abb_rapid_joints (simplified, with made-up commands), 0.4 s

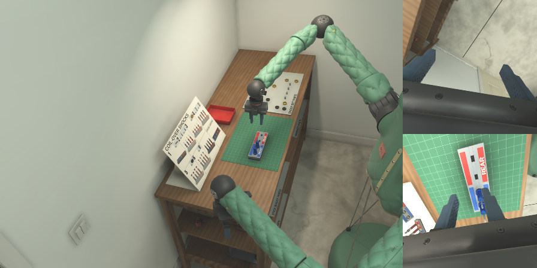R joints -41 118 37 118 105 -73 -26, 655 -394 155, 0 1 -100, -94 33 0, 40. L joints 91 46 -77 96 92 -103 50, 821 258 231, 0 0 -100, 0 100 0, 110. Torso joints 583. Base. Camera 755 1018 1395, 10 -73 -67, -99 -3 -12
T_ROB_R: MoveAbsJ [-41.2,118.4,37.3,118.4,105.3,-73.2,-26.3], v10, fine, tool0;
T_ROB_R: g_MoveTo 40.4;
T_ROB_L: MoveAbsJ [91.3,46.0,-77.1,95.8,92.0,-103.4,50.1], v10, fine, tool0;
T_ROB_L: g_MoveTo 110.0;
Set_torso [582.7];
Set_base [0.0,0.0,0.0];

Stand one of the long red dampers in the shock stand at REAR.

T_ROB_R: MoveAbsJ [-36.1,110.7,33.6,114.9,103.2,-78.8,-35.2], v300, fine, tool0;
T_ROB_L: MoveAbsJ [91.4,46.0,-77.1,95.8,92.0,-103.5,50.1], v10, fine, tool0;
Set_torso [581.1];
Set_base [0.1,0.1,0.0];
